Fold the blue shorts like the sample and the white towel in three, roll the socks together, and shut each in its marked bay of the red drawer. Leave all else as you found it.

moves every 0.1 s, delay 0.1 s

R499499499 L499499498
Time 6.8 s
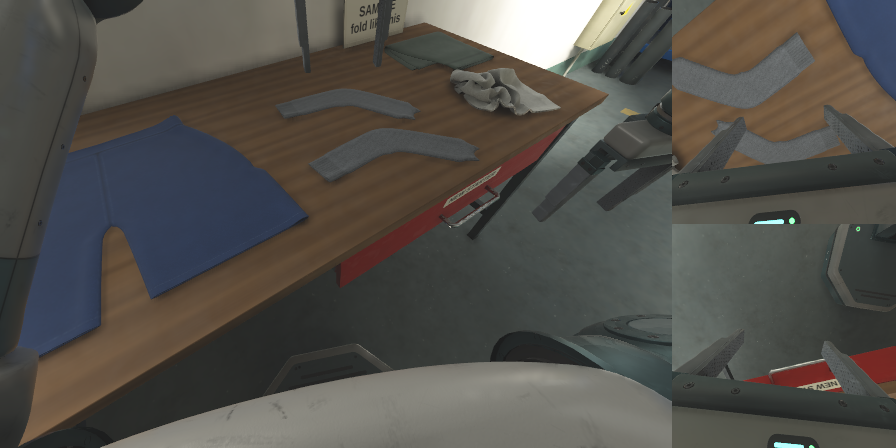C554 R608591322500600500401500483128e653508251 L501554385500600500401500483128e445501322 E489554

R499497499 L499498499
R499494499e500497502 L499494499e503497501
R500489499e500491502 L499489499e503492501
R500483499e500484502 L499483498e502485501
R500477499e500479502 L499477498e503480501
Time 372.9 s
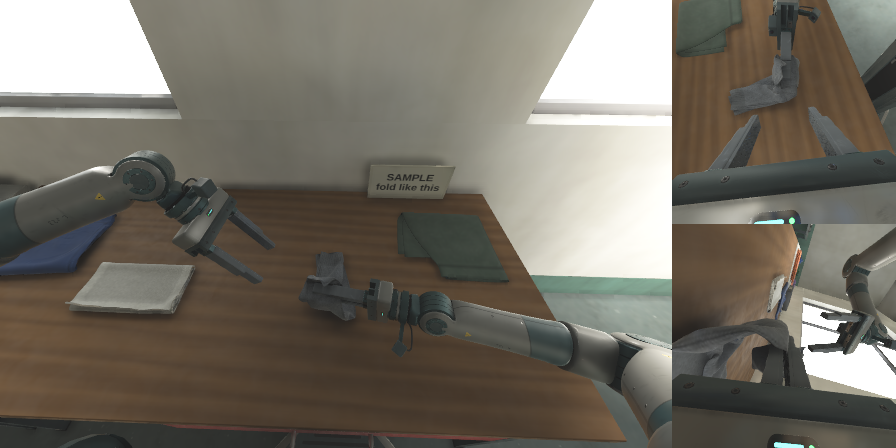C546 R485631325404509527488401490004e628617276 L459614331557582492486500401080e348572294 E502546

hold
hold
R500499499492500502500
R499499499485501504500
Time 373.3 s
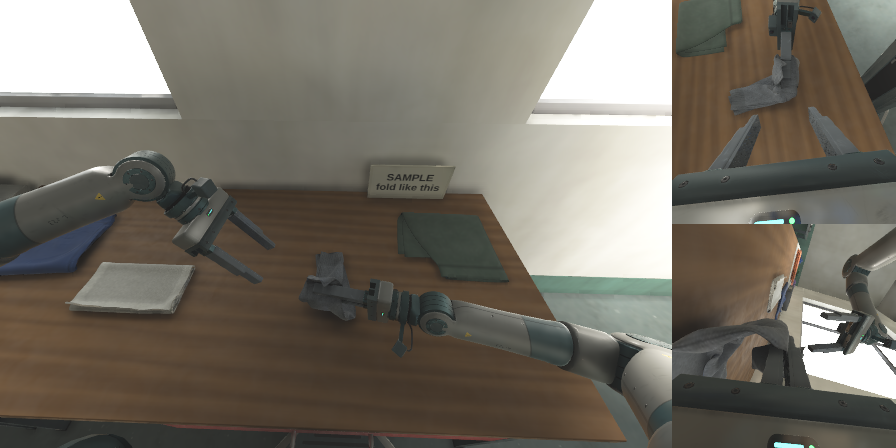C546 R485631324404509527489401492004e628617276 L459614331557582492486500401080e348572294 E502546

R498499498479501506500
R497499497478502506500
R498499498477502506500
R498499497477502506500
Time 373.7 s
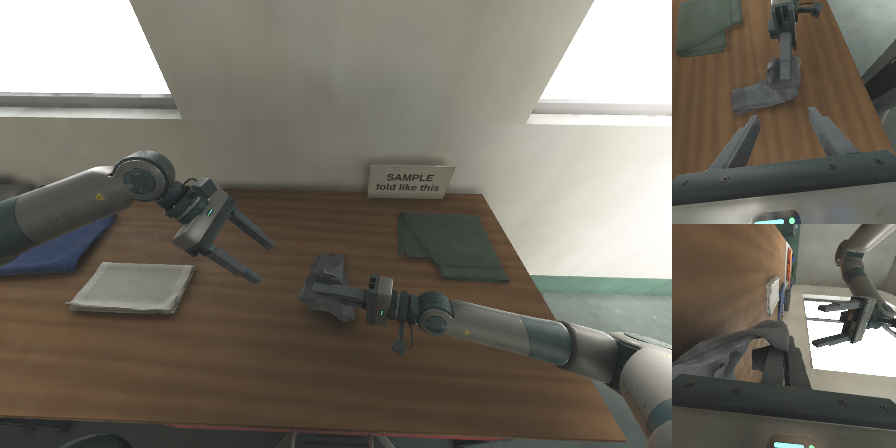C546 R484632324404509526496401516004e627619275 L459614331557582492486500401080e348572294 E502546

R498499498477502507500
R498499498477501507500
R498499498477501506500e496506497
R498499498477501506500 Le500497501
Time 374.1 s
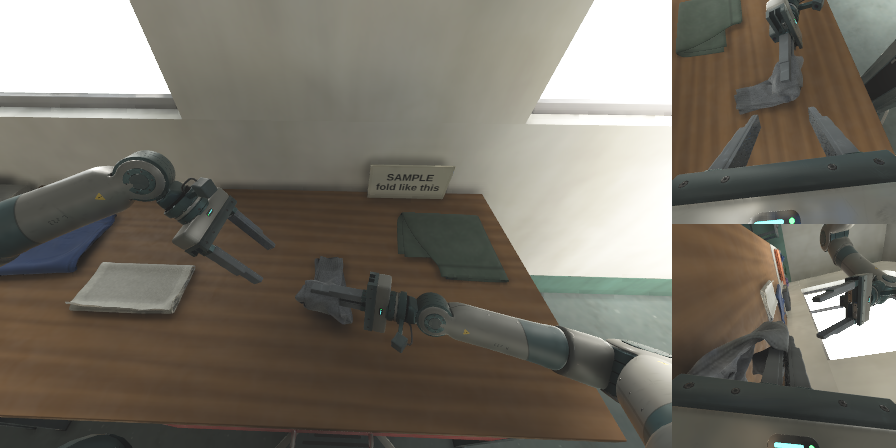C546 R483632324404508526504409542004e627620275 L459614331557582492486500401080e348572294 E502546

R498499497477502506500
R498498497477502506500
R498499497477502506500
R498499498477501506500
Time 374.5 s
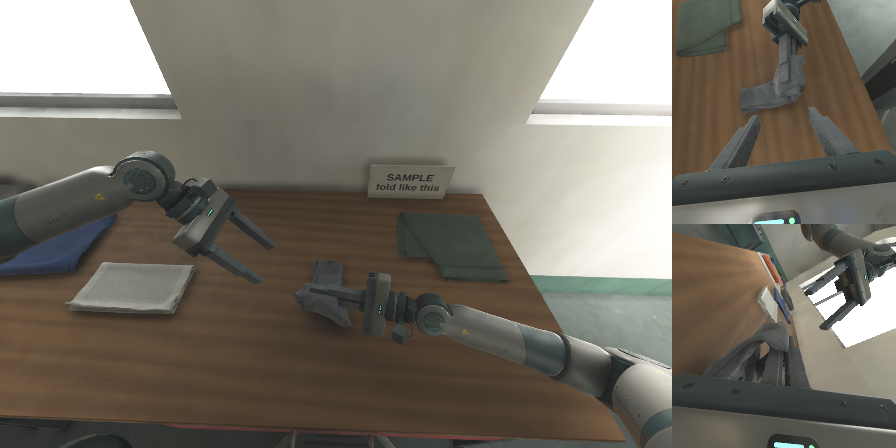C546 R483632323404508525511426567004e625624271 L459614331557582492486500401080e348571294 E502546

R498499498477501506500
R498499498477501505500
R497499498477501505500
R497499498477502506500
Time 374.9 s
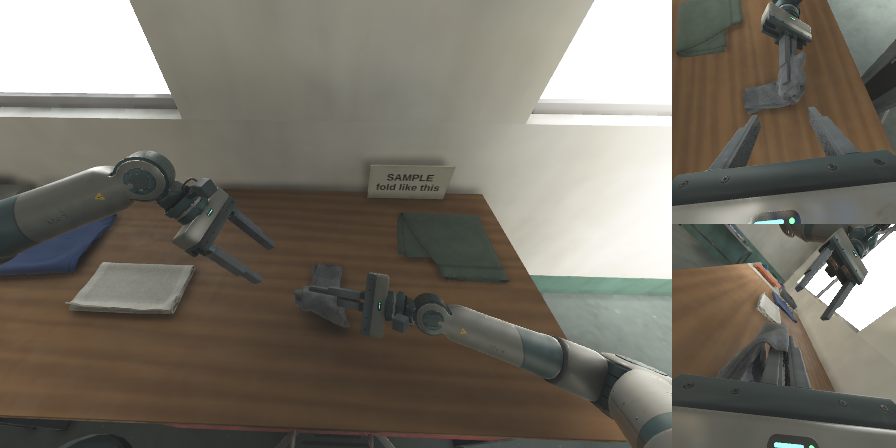C546 R482632323403508524516447583004e623626269 L459614331557582492486500401080e348571294 E502546

R497499498477502506500
R498499498477502506500
R499499498477501505500
R499499498477501505500
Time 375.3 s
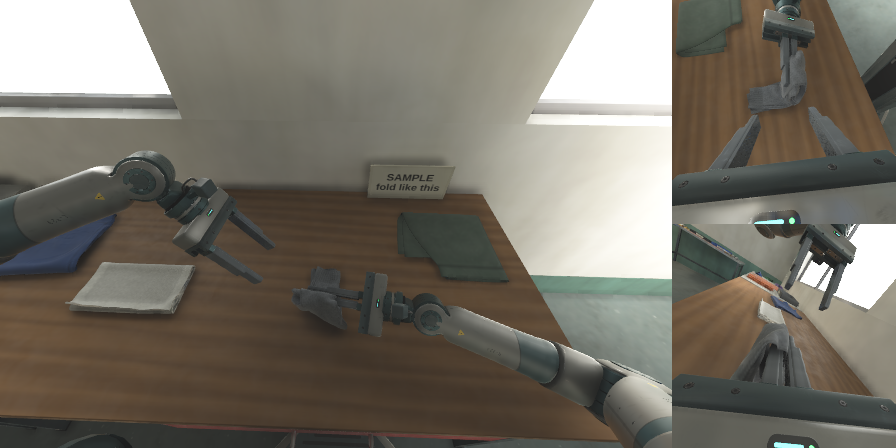C546 R481632323403508524521472594004e621629267 L459614331557582492486500401080e348571294 E502546

R498499498477501505500
R498499498477501506500
R498499498477502506500
R498499498477502505500
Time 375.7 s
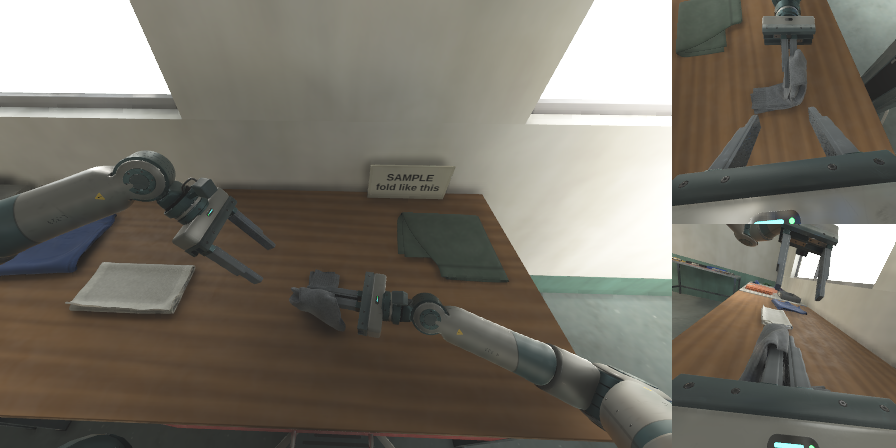C546 R480632323403508523523499597004e620630266 L459614331557582492486500401080e348571294 E502546

R498499497477501505500
R498499497477501505500
R498499498477501505500
R498499498477501505500
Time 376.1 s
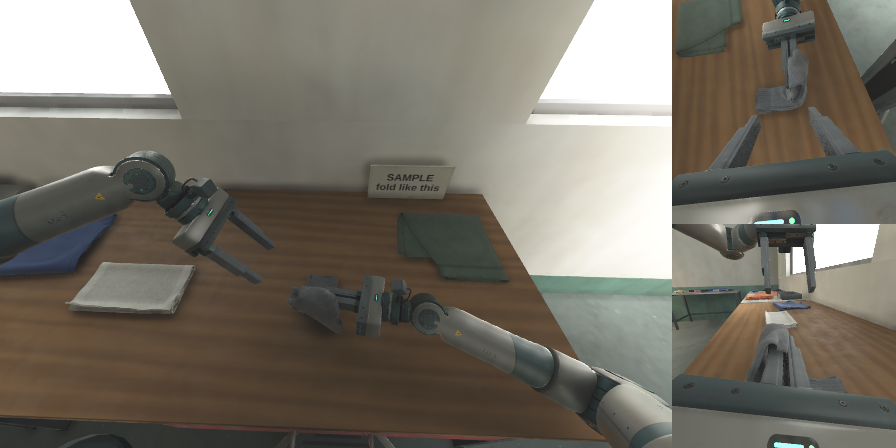C546 R479632322403508522524523594004e619632265 L459614331557582492486500401080e348571294 E502546

R498500498477501505500
R498500498477502505500
R498499498477502505500
R498499498477501505500
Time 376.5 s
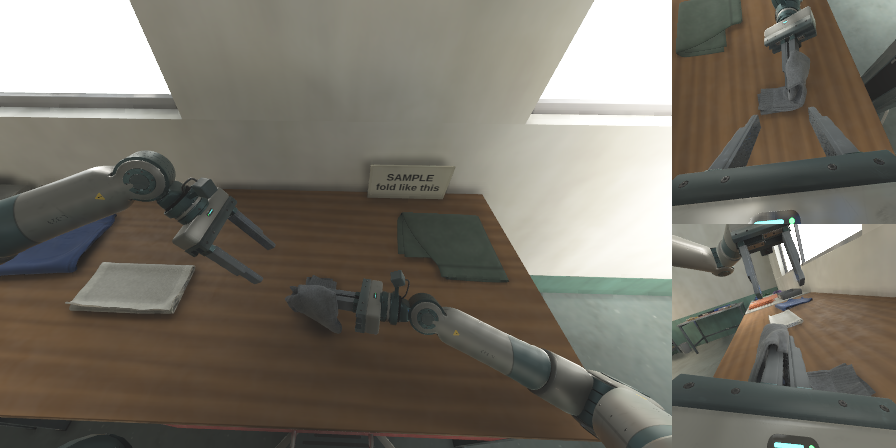C546 R479632322403508522523549584004e617633264 L459614331557582492486500401080e348571294 E502546

R498499498477501505500
R498499498476501505500
R498499497476501505500
R498499497478501505500
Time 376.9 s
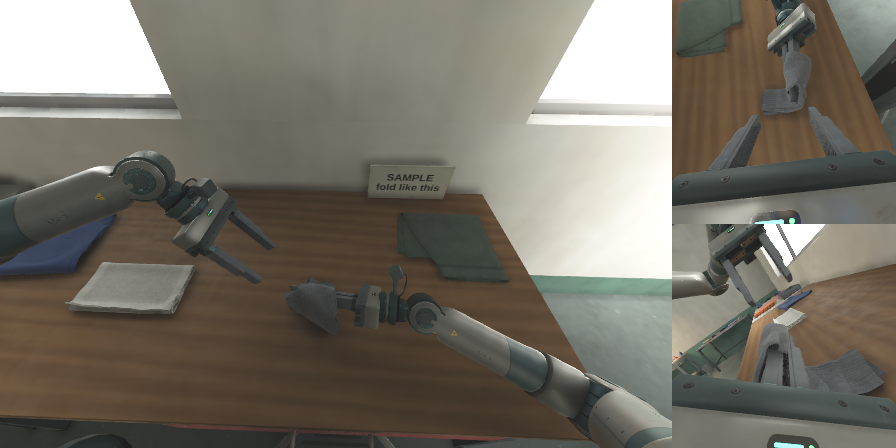C546 R478632321402508521520573565004e616635263 L459614331557582492486500401080e348571294 E502546

R499499498484501504500
hold
hold
hold
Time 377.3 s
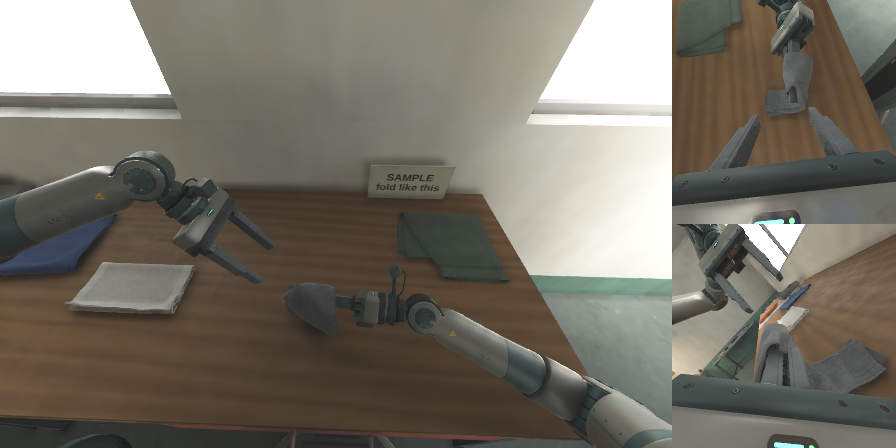C546 R477632321402507521518580557004e615636262 L459614331557582492486500401080e348571294 E502546

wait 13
Re503496506
Re509487516
Re515478526
Re517471533
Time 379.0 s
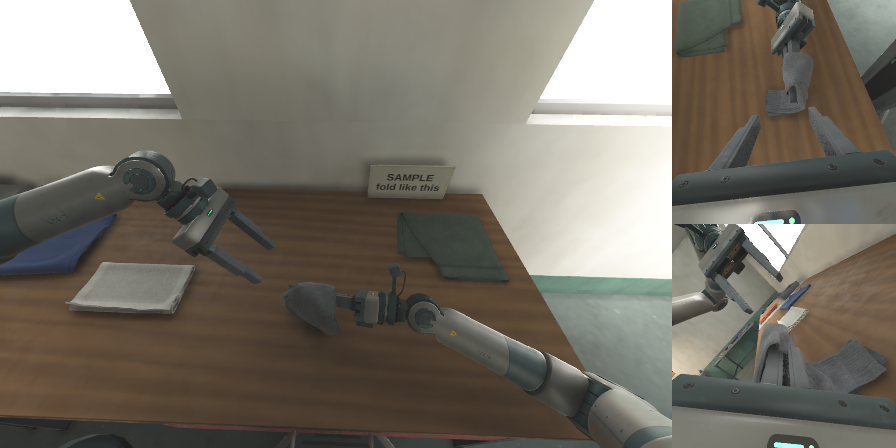C546 R477632321402507521518580557004e617632266 L459614331557582492486500401080e348571294 E502546

Re516468535
Re514468535
Re511470533
Re507474528
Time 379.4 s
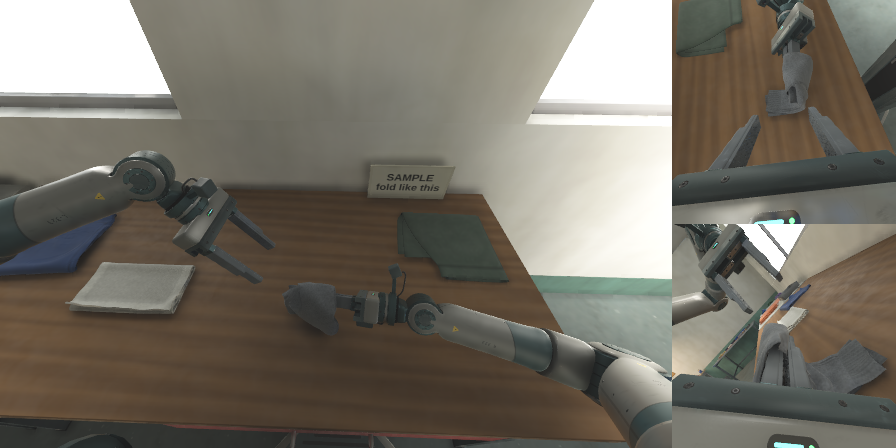C546 R477632321402507521518580557004e622622277 L459614331557582492486500401080e348571294 E502546

Re505480521
Re502486515
Re501491510
Re500495507
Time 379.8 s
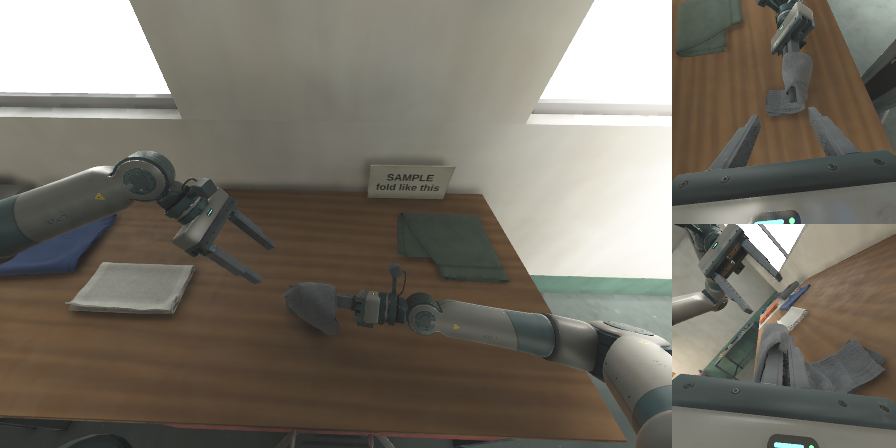C546 R478632321402507521518580557004e624617282 L459614331557582492486500401080e348571294 E502546

Re500497505
Re500498503
Re500498502
hold
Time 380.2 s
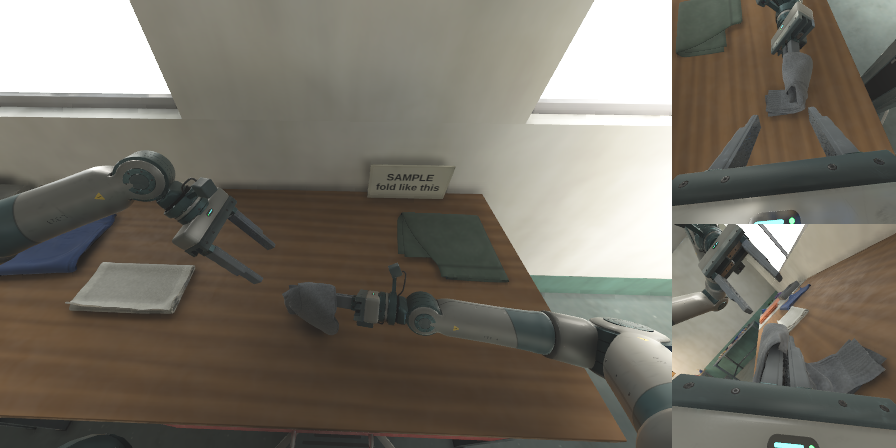C546 R478632321402507521518580557004e624617283 L459614331557582492486500401080e348571294 E502546

hold
hold
hold
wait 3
R500499499478502504500e498509492
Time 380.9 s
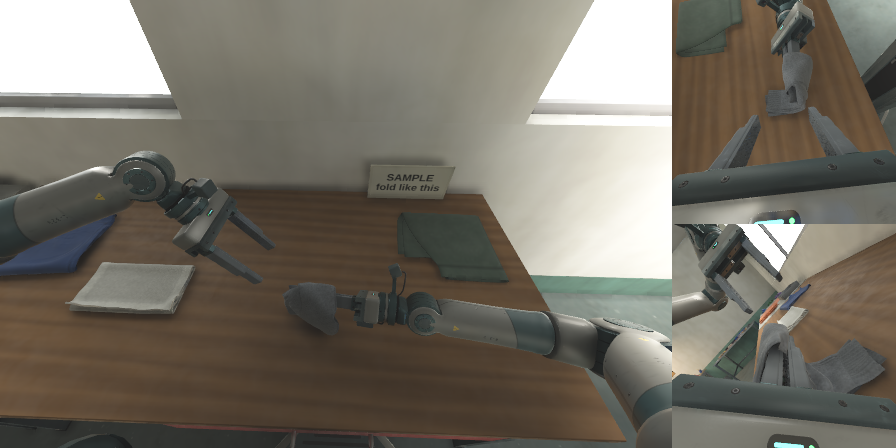C546 R478632321402507521518580557004e624617283 L459614331557582492486500401080e348571294 E502546

R500499498456503508500e495518482
R500499498438504512500e492528472
R500498498433505514500
R500498499431505514500e493518481
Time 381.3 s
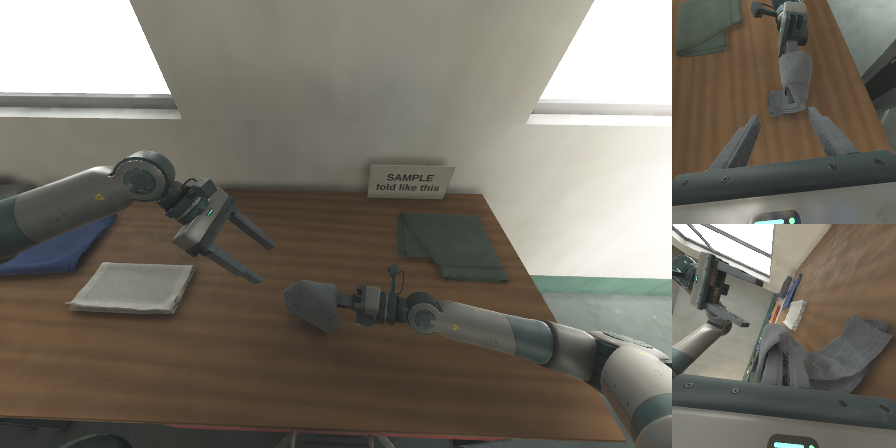C546 R477632321402507520508600503004e622623276 L459614331557582492486500401080e348571294 E502546

R501499499431505514500
R500499499431505513500e496509491
R500499499431505513500
R500499499430505513500
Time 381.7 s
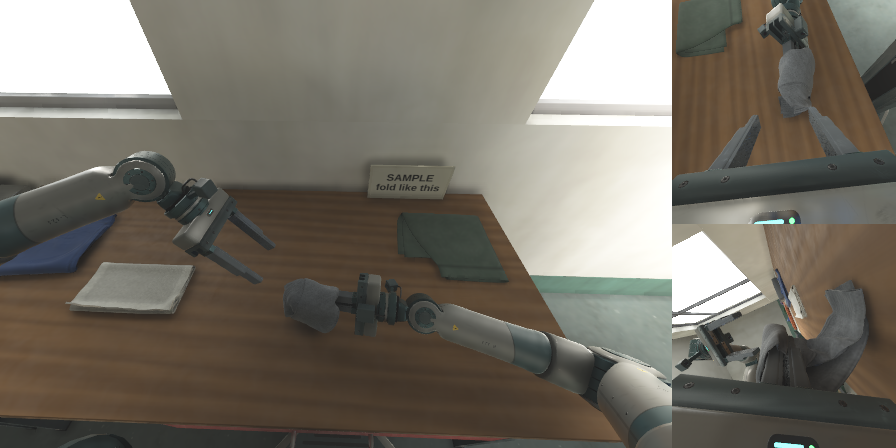C546 R477632321402507520491572432004e620627272 L459614331557582492486500401080e348571294 E502546

R500499499430505514500
R501499499430506514500
R501499499434505513500e499502498
R501499498453504509500
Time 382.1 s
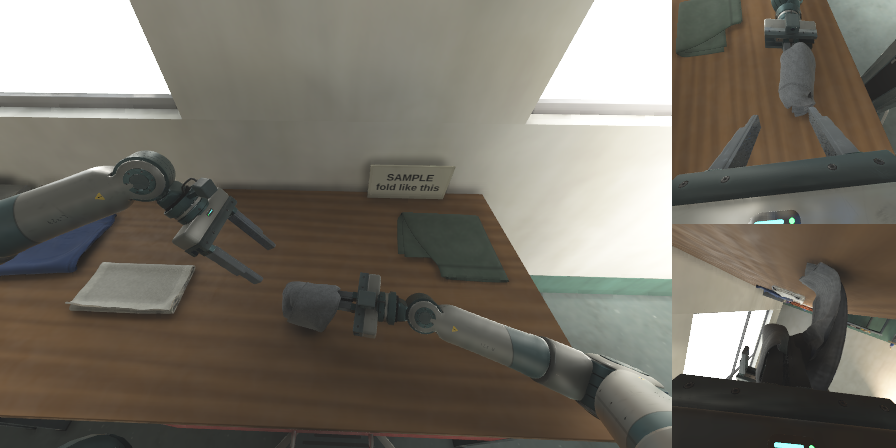C546 R477632321402507521479500402004e620629270 L459614331557582492486500401080e348571294 E502546

R500498499474502505500
hold
hold
hold
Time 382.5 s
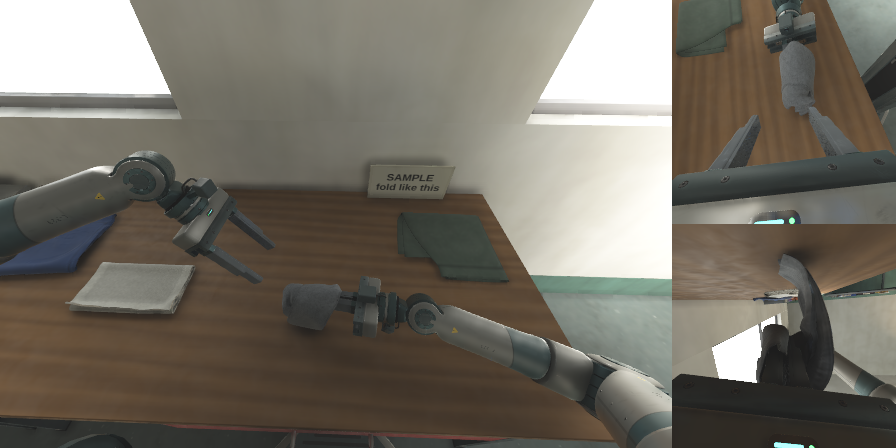C546 R477632321402507521478477405004e620629270 L459614331557582492486500401080e348571294 E502546

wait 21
Re501497504
Re505487514
Re509477525
Re510471532
Re509471531
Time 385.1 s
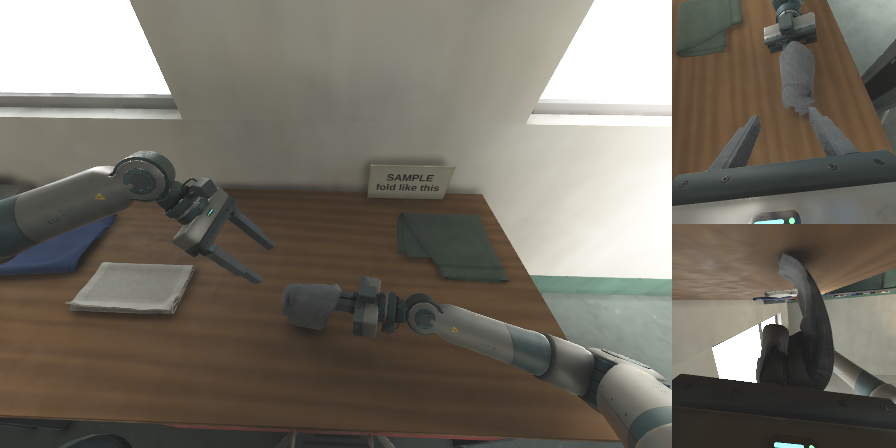C546 R477632321402507521478477405004e622623276 L459614331557582492486500401080e348571294 E502546

Re506476526
hold
R500499498
hold
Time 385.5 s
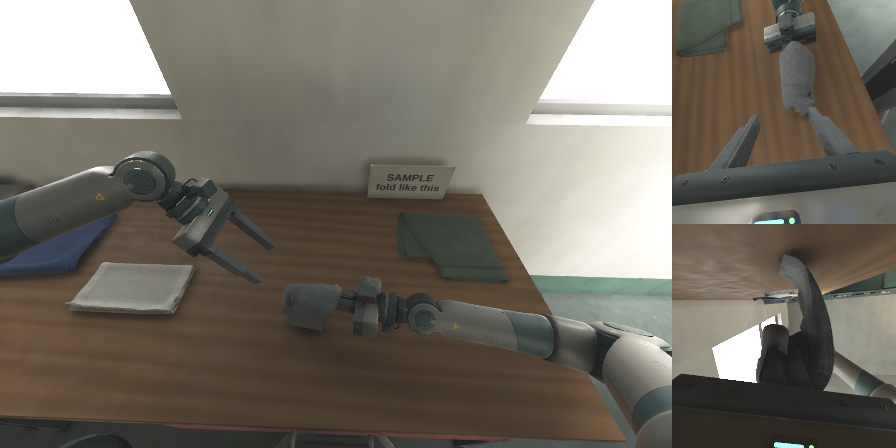C546 R478632321402507521478477405004e624617282 L459614331557582492486500401080e348571294 E502546

hold
hold
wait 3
R500498498483501504500e500495504
R500498498466502507500
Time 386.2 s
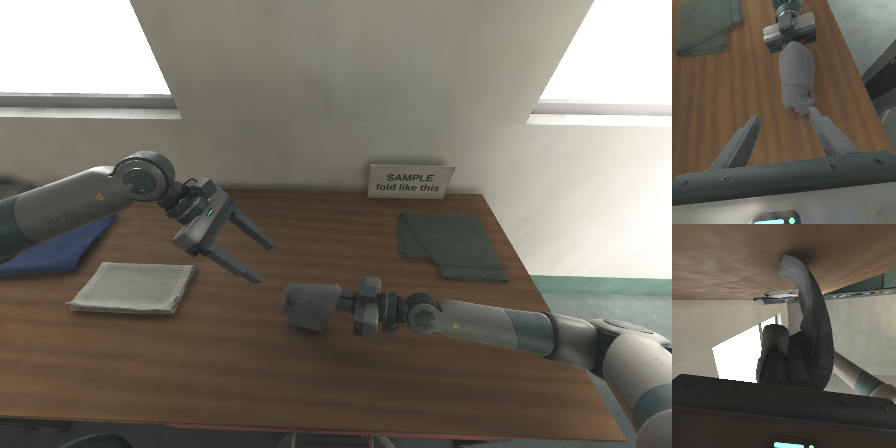C546 R478632321402507521478477405004e624617282 L459614331557582492486500401080e348571294 E502546

R500499499450503510500
R500499499441504512500
R500498499436505513500
R500498498435505513500
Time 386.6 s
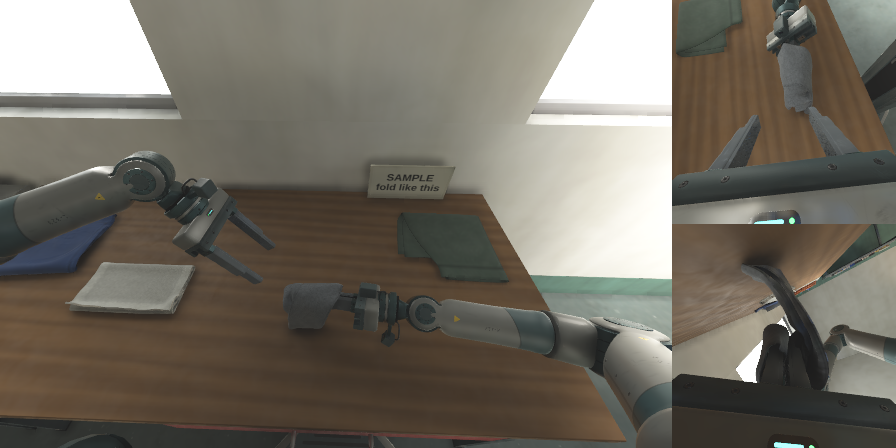C546 R478632321402507520481428434004e624616283 L459614331557582492486500401080e348571294 E502546

R500498499442504511500
R500499499461502508500
R500499499480501504500
hold
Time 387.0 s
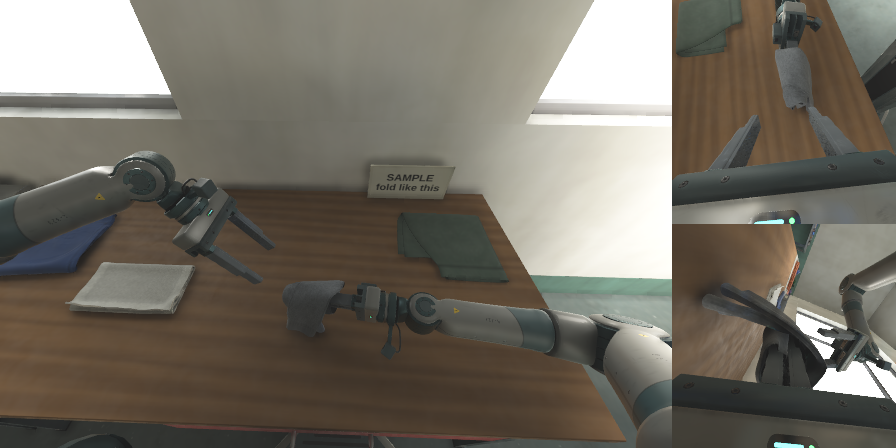C546 R477632321402507521491401489004e624616284 L459614331557582492486500401080e348571294 E502546

hold
hold
hold
hold
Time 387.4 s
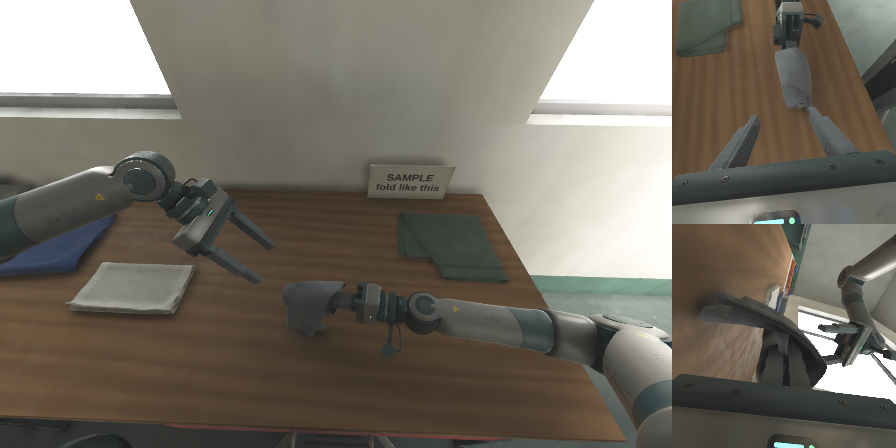C546 R477632321402507521491401490004e624616284 L459614331557582492486500401080e348571294 E502546

hold
hold
hold
hold
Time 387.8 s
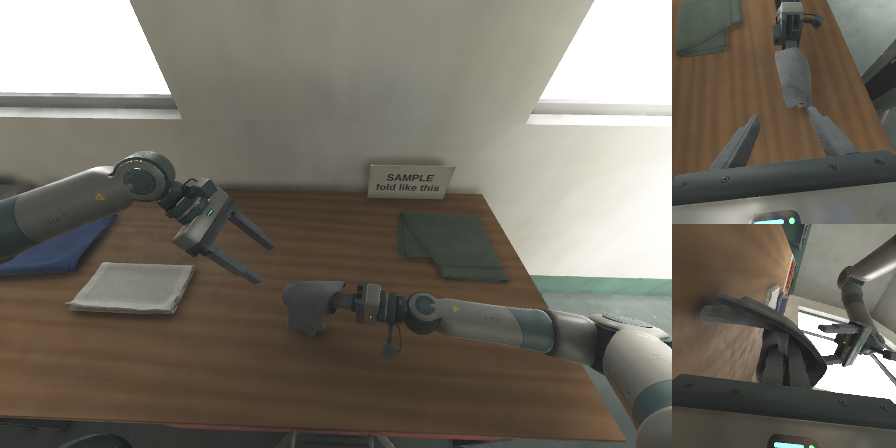C546 R477632321402507521491401490004e624616284 L459614331557582492486500401080e348571294 E502546

hold
hold
hold
hold
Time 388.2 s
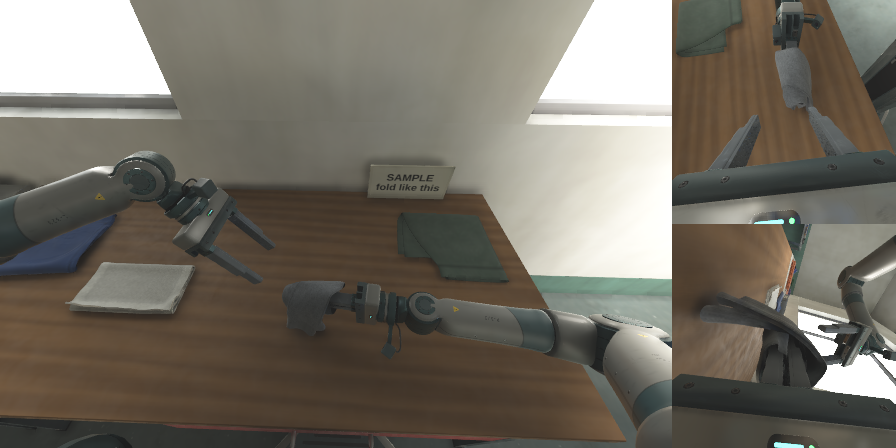C546 R477632321402507521491401490004e624616284 L459614331557582492486500401080e348571294 E502546

hold
R501499499483501503500
R501499499466503507500
R501499499452504509500
R500499499448504510500
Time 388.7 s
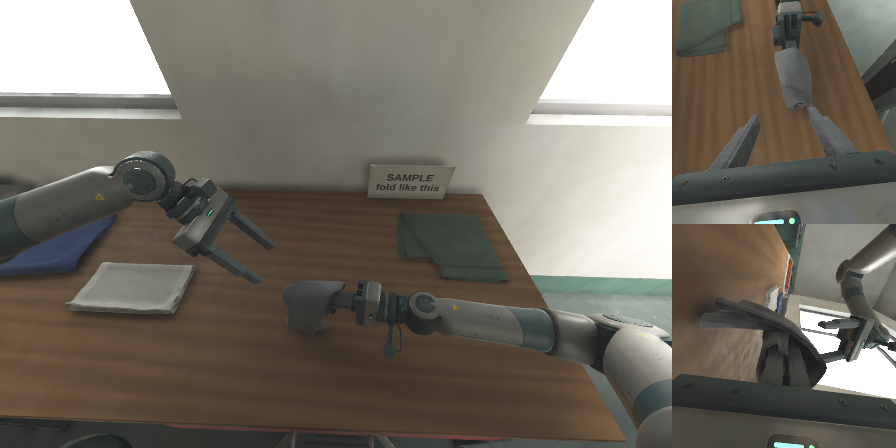C546 R477632321402507521497402520004e624615284 L459614331557582492486500401080e348571294 E502546

R500499499447504511500
R500500499447504511500
R501500499447504511500
R501499499447504511500
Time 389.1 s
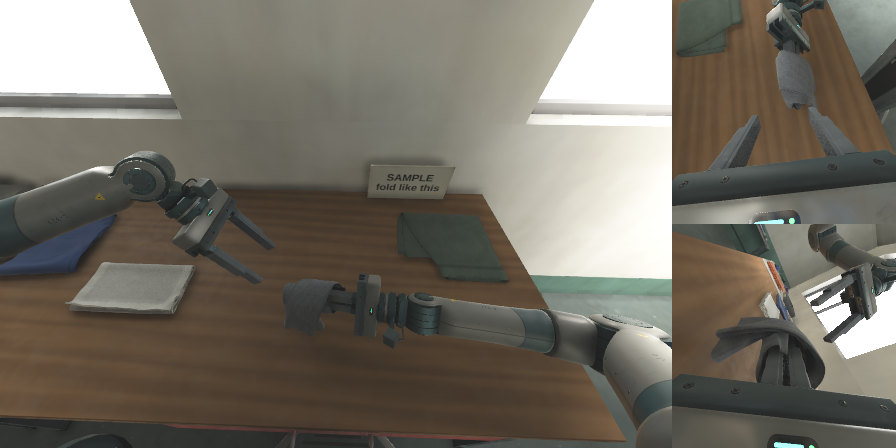C546 R477632321402507521510431572004e624616284 L459614331557582492486500401080e348571294 E502546

R501499499446504511500
R500499499446504511500
R500499499446503511500
R500499499447503511500
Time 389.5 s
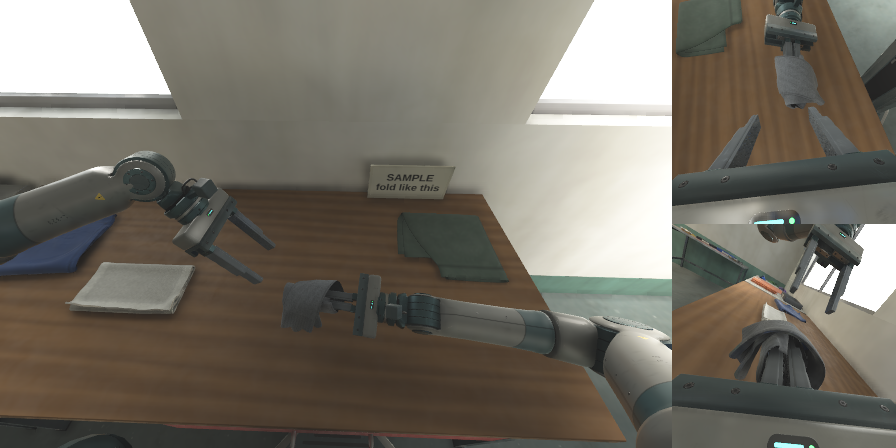C546 R477632321402507521519479596004e624616283 L459614331557582492486500401080e348571294 E502546

R501499499447504511500
R501499499450504510500
R501499499463503507500
hold
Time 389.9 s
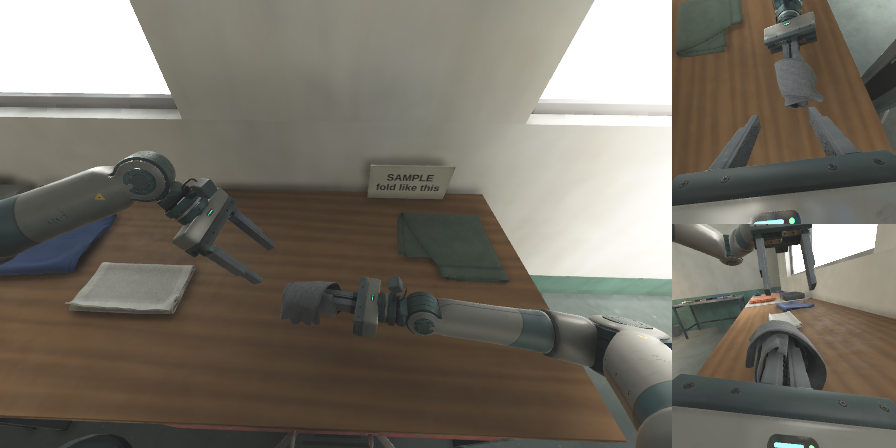C546 R478632321402507521522539590004e624616283 L459614331557582492486500401080e348571294 E502546

R500499499
hold
hold
hold
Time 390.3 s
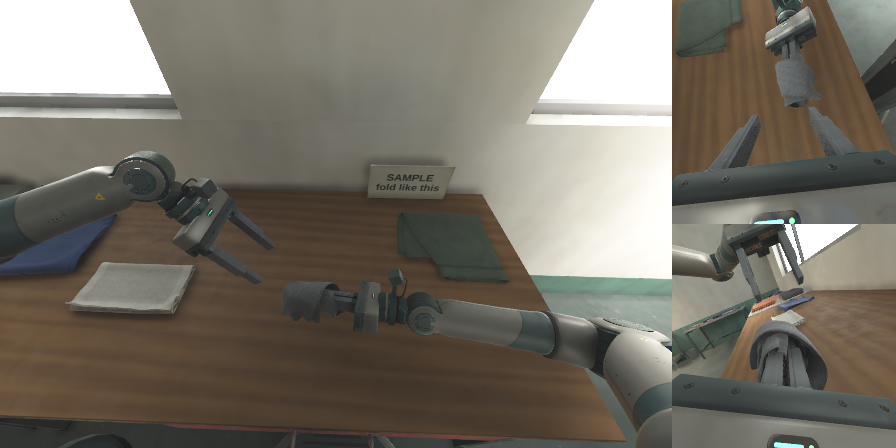C546 R478632321402507521522549585004e624617283 L459614331557582492486500401080e348571294 E502546

hold
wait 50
L506498497501500503520
L512498495501501506500
L521498492502502511500
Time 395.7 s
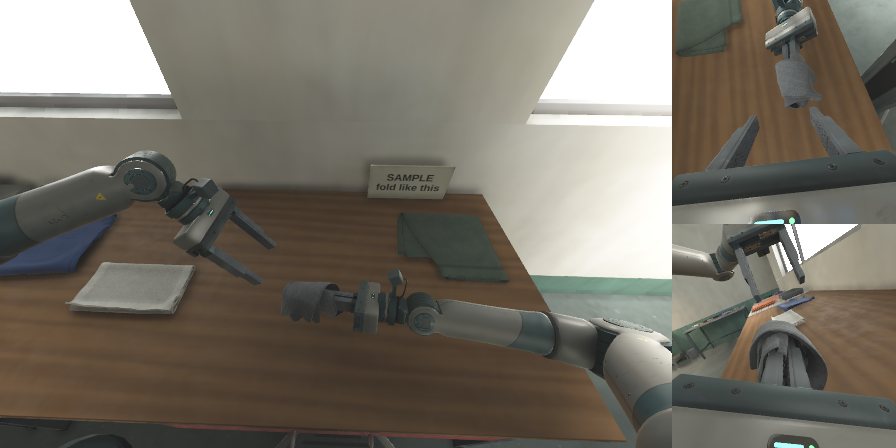C546 R478632321402507521522549585004e624617283 L460614330555583493486500401100e349571296 E502546

L527498490502503515500
L530498488503503518500
L529499488503503519500
L526499488503504519500
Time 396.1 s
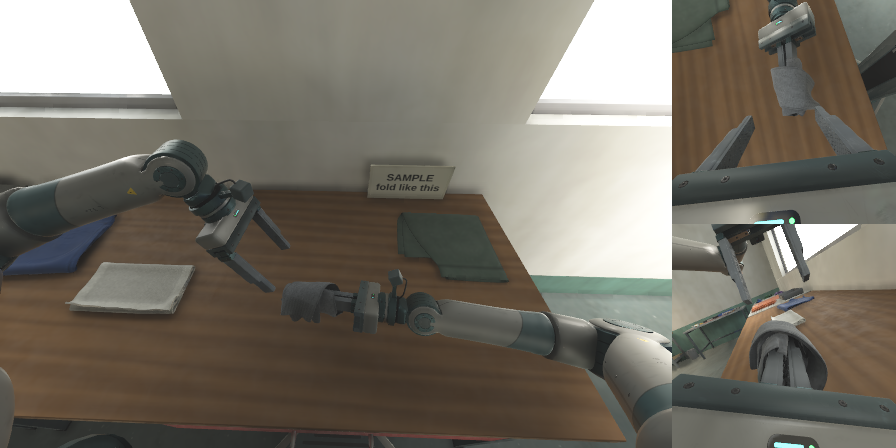C546 R478632321402507521522549585004e624617282 L469613327538592493483500401100e362569312 E502546

L523501489503504519500
L522505489503503519500
L522510488504501518500
L520519488504500518500
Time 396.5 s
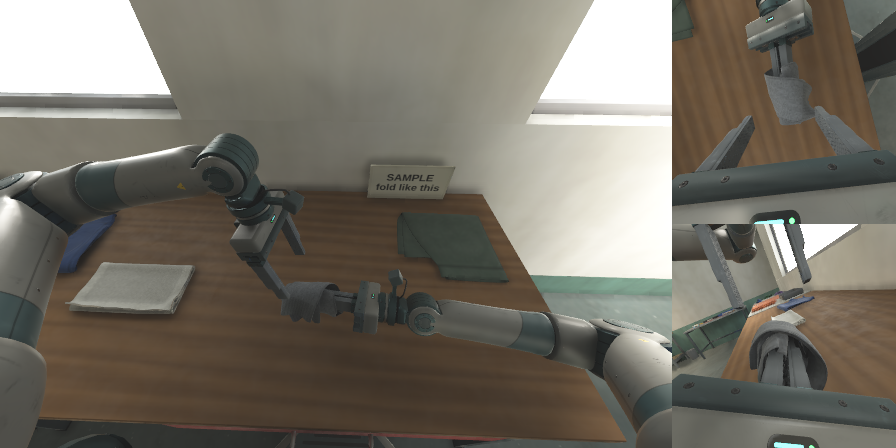C546 R477632321402507521522549585004e624617282 L476615323517598496479500402100e382566328 E502546

L516526489504500516500
L510533492503500513500
L504536495502500508500e523517507
L501538497e509520500
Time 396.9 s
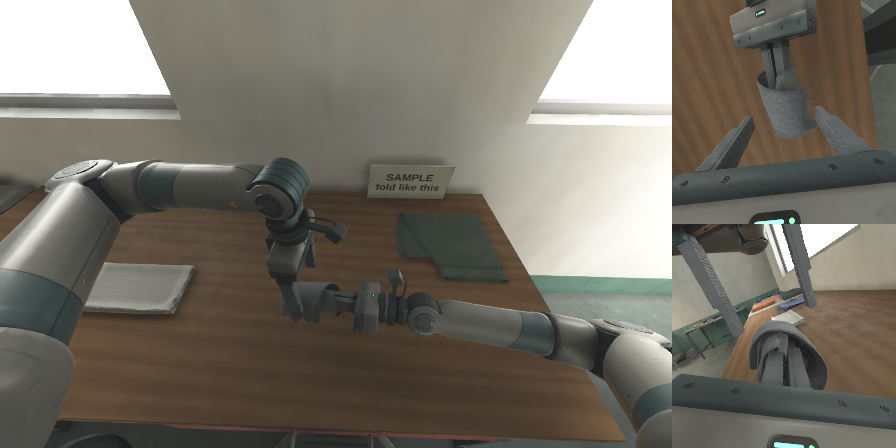C546 R477632321402507521522549585004e623617282 L480625321501600500480500402100e397569335 E502546

L499537498
L499532499
L499525499500500500500
L500515499
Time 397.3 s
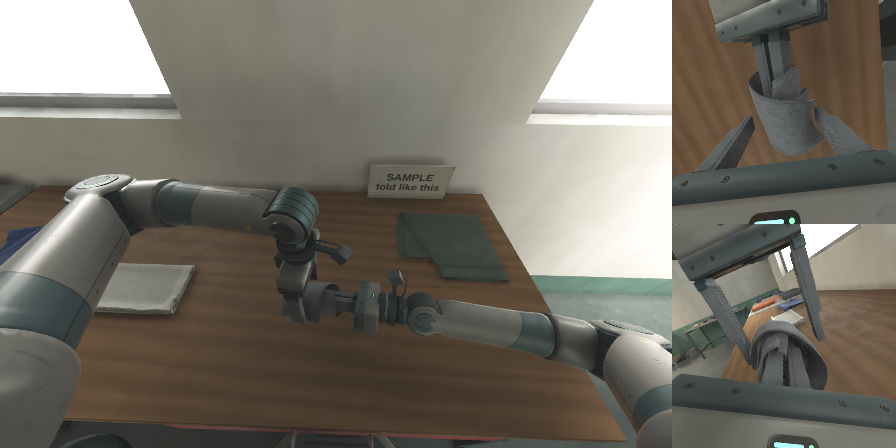C546 R477632321402507521522549585004e624617282 L480636321500600500480500402100e397575334 E502546

L500507499
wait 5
L499499500
hold
hold
